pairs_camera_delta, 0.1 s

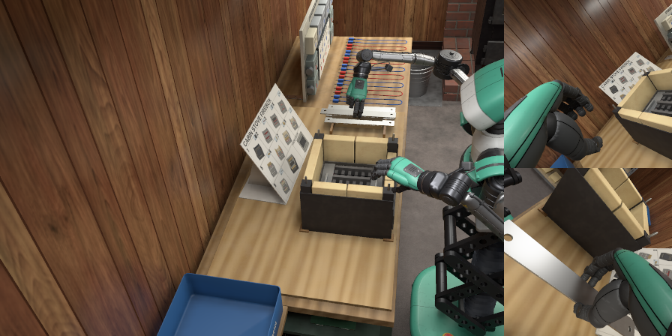R 425 -225 2081, -2 75 66, -25 64 -73, 32, tips 15 21 124, 24 68 125, 6 68 125, -10 42 56, -22 42 51. L 371 34 1404, -27 38 88, 60 79 -15, 42, tips 15 -18 125, 22 -75 126, 4 -75 125, -13 -76 122, -28 -77 109. Base. Camera 1360, -11 -77 -63

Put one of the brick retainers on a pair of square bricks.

R: position x=-12 y=+9 z=-53 rotation rx=-0.5 ry=+0.0 rz=+0.1 grip=-15 thumb thumb_x=+2 thumb_y=+29 thumb_z=-8 index index_x=-1 index_y=-13 index_z=-4 middle middle_x=-1 middle_y=-15 middle_z=-6 ring ring_x=+0 ring_y=+1 ring_z=-1 little little_x=+0 little_y=+0 little_z=+0 | L: position x=+0 y=+0 z=-1 rotation rx=+0.1 ry=-0.1 rz=+0.1 thumb thumb_x=+0 thumb_y=+0 thumb_z=+0 index index_x=+0 index_y=+0 index_z=+0 middle middle_x=+0 middle_y=+0 middle_z=+0 ring ring_x=+0 ring_y=+0 ring_z=+0 little little_x=+0 little_y=+0 little_z=+0
